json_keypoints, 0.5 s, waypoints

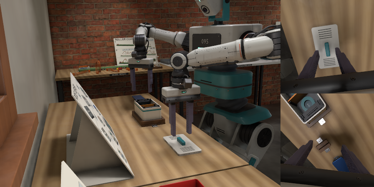R 369 -243 111, 0 1 -100, 57 -82 -1, 89. L 452 247 55, 0 0 -100, 98 -18 0, 50. Base. Camera 965 995 416, -42 -88 -23, -90 44 -4
{"right": {"points": [368.7, -244.5, 230.7, 338.4, -198.7, 111.0, 399.8, -288.2, 110.4]}, "left": {"points": [452.5, 246.7, 175.2, 486.6, 240.2, 55.1, 417.6, 252.9, 55.3]}, "base": [0.0, 0.0, 0.000]}

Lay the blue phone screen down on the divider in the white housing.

{"right": {"points": [325.4, -373.3, 202.7, 274.5, -353.6, 82.8, 376.1, -391.7, 82.5]}, "left": {"points": [452.6, 246.4, 174.9, 486.7, 240.1, 54.7, 417.6, 252.8, 55.0]}}
